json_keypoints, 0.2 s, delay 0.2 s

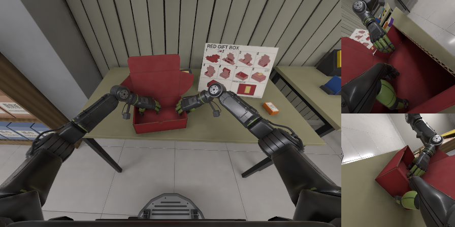R 563 -80 804, 27 14 -95, -15 98 10, 8, tips 18 50 123, 21 72 125, 4 74 124, -13 72 122, -27 74 109. L 569 119 800, 26 3 -96, -17 99 -1, 70, tips 15 -4 125, 21 -89 125, 4 -89 125, -12 -89 122, -28 -91 108. Base. Head 0 49. Camera 101 0 1332, 66 0 -75, 0 -100 0
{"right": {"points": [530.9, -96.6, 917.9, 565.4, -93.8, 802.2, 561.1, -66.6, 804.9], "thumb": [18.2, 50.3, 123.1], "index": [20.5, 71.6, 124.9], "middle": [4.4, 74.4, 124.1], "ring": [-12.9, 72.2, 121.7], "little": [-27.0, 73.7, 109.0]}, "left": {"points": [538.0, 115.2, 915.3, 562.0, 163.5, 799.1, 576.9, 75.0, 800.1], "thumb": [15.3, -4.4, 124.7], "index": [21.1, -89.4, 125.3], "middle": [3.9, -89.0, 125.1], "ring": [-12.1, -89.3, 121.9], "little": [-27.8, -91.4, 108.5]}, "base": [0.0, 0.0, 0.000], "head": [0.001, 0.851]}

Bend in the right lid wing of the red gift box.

{"right": {"points": [528.1, -98.1, 936.4, 564.4, -108.0, 819.3, 556.2, -55.0, 824.7], "thumb": [16.5, 25.9, 124.0], "index": [20.2, 87.3, 125.3], "middle": [4.4, 89.5, 124.7], "ring": [-13.0, 85.0, 121.7], "little": [-27.0, 87.7, 108.5]}, "left": {"points": [537.7, 114.7, 904.6, 561.8, 162.9, 788.4, 576.8, 74.4, 789.4], "thumb": [15.3, -4.5, 124.8], "index": [20.8, -88.6, 125.3], "middle": [4.0, -88.8, 125.2], "ring": [-12.0, -89.5, 121.9]}, "base": [-0.1, 0.2, 0.000], "head": [0.003, 0.851]}
